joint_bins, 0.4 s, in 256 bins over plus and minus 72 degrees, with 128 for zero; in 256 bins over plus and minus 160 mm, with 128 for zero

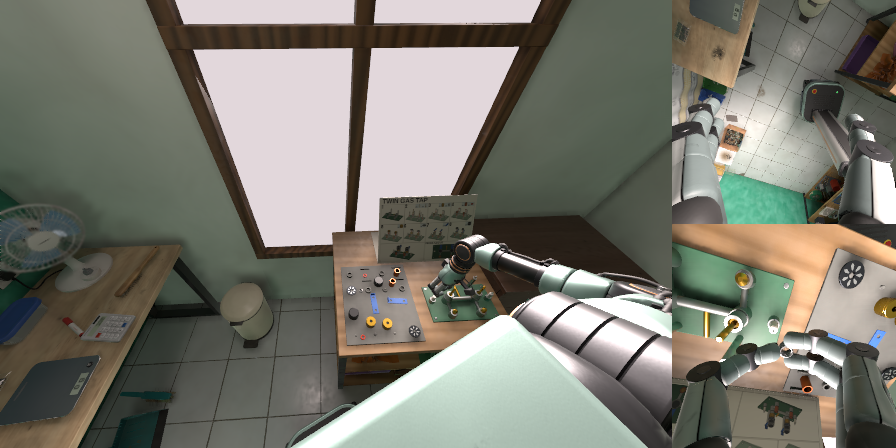R joints -27 64 90 69 -63 -88, 309 -536 121, 0 7 -100, 7 99 7, 2, tips 0 -12 129, 12 8 131, -12 7 131. L joints 25 82 114 -87 115 -63, 389 452 521, 1 -1 -100, 0 -100 1, 126, tips 0 75 145, 12 -74 147, -12 -74 147. Torso joints 899. Base. Head -26 46. Camera 125 -35 862, 63 -30 -72, -43 -90 0

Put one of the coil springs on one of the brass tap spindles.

126 137 96 156 136 109 0 128 128 128 128 128 128 128 128 128 128 128 128 128 128 128 255 128 128 128 128 128 128 128 128 128 128 128 128 128 128 128
